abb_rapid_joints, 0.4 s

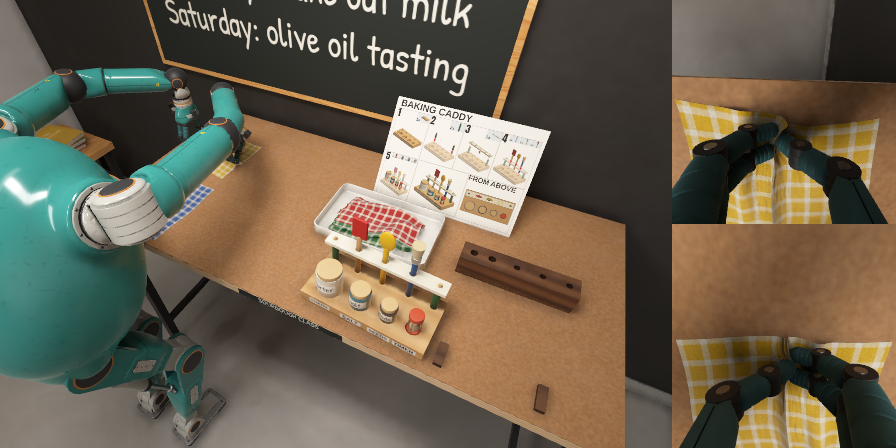R joints 106 15 -76 40 87 -83 -135, 609 32 15, 0 0 -100, -100 -4 0, 0, tips 0 2 140, 12 13 144, -12 11 145. L joints 95 53 -75 70 -91 81 39, 610 227 16, 1 0 -100, 100 3 1, 0, tips 0 1 144, 12 -13 145, -12 -15 146. Torso joints 419. Base. Camera -196 -829 828, 61 35 -71, 50 -87 0
T_ROB_R: MoveAbsJ [106.2,14.7,-76.3,40.0,87.0,-83.2,-134.7], vmax, fine, tool0;
T_ROB_R: g_MoveTo 0.0;
T_ROB_R: Set_thumb [0.0,2.4,139.7];
T_ROB_R: Set_index [11.5,13.3,144.0];
T_ROB_R: Set_middle [-11.5,11.3,144.6];
T_ROB_L: MoveAbsJ [95.4,53.2,-74.6,70.3,-91.3,81.0,39.5], vmax, fine, tool0;
T_ROB_L: g_MoveTo 0.0;
T_ROB_L: Set_thumb [0.0,1.3,143.8];
T_ROB_L: Set_index [11.5,-13.2,145.4];
T_ROB_L: Set_middle [-11.5,-15.1,145.5];
Set_torso [419.1];
Set_base [0.0,0.0,0.0];

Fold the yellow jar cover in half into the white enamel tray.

T_ROB_R: MoveAbsJ [106.6,14.5,-75.9,39.3,87.3,-83.9,-135.2], vmax, fine, tool0;
T_ROB_R: g_MoveTo 27.8;
T_ROB_R: Set_thumb [0.0,-25.5,145.6];
T_ROB_R: Set_index [11.5,23.4,146.9];
T_ROB_R: Set_middle [-11.5,23.5,146.4];
T_ROB_L: MoveAbsJ [95.1,53.1,-74.8,70.1,-91.6,80.7,39.4], vmax, fine, tool0;
T_ROB_L: Set_thumb [0.0,-22.1,127.3];
T_ROB_L: Set_index [11.5,7.9,135.8];
T_ROB_L: Set_middle [-11.5,6.8,136.0];
